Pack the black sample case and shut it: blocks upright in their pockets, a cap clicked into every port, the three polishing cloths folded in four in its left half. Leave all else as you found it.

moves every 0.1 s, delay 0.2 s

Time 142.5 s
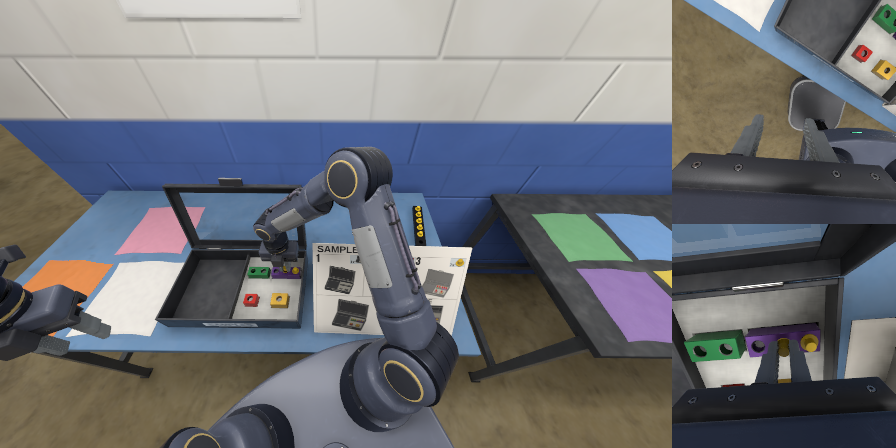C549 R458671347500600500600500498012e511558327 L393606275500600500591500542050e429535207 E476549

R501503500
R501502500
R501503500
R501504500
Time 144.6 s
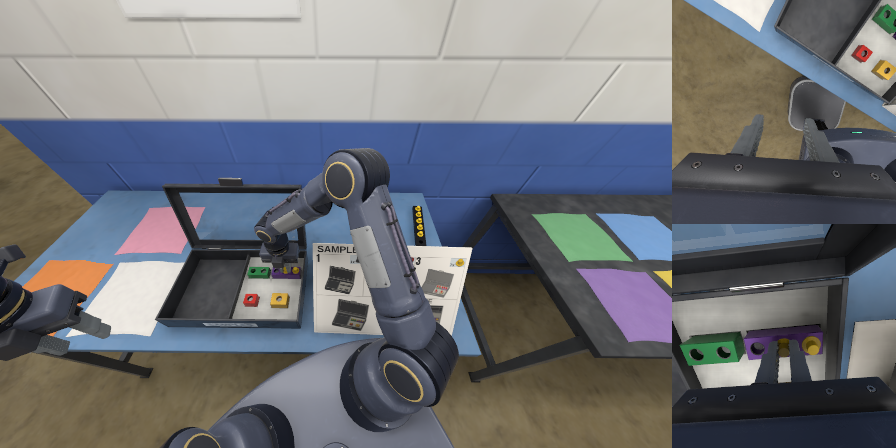C549 R458672347500600500600500498012e510559327 L393606275500600500591500542050e429535207 E476549

hold
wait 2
R501498499501500500510
R501499499501500500508
hold
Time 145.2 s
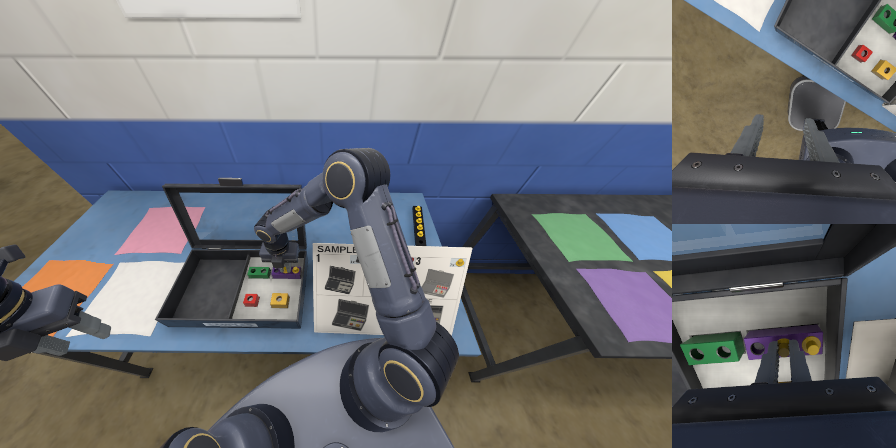C549 R458672347500600500600500498012e510558327 L393606275500600500591500542050e429535207 E476549

hold
R501497500
R501493500
R501489499
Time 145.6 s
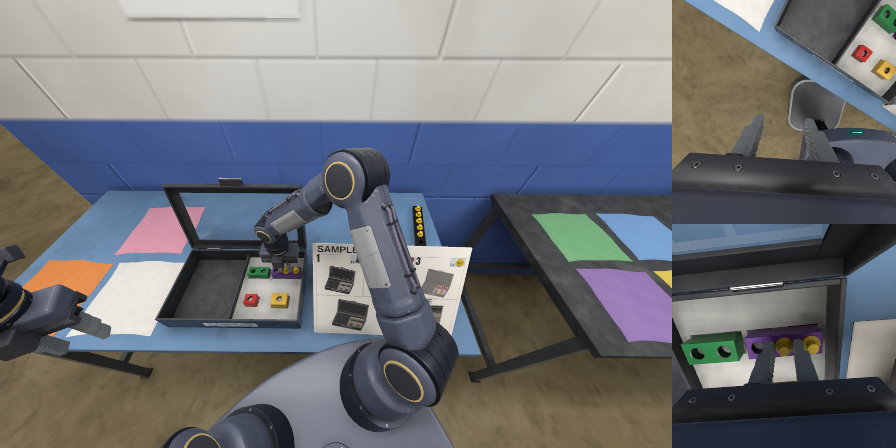C549 R458672347500600501600500498020e510558327 L393606275500600500591500542050e429535207 E476549

R501485498500500500508
R501479499
R501471500
R501465499
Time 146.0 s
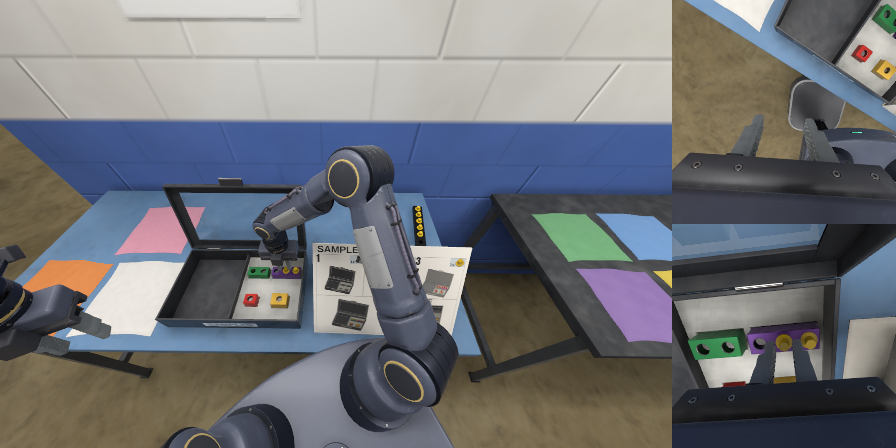C549 R458666347500600501600500498020e513555325 L393606275500600500591500542050e429535207 E476549

R501460499
R501455500
R501452500
R501452500
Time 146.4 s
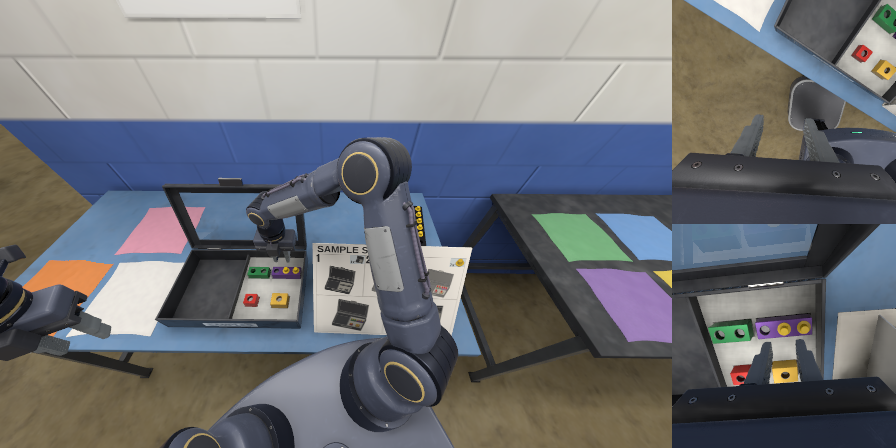C549 R458651347500600501600500498028e519548319 L393606275500600500591500542050e429535207 E476549

R503452501
R509456503
R516461505
R524469508499501500500
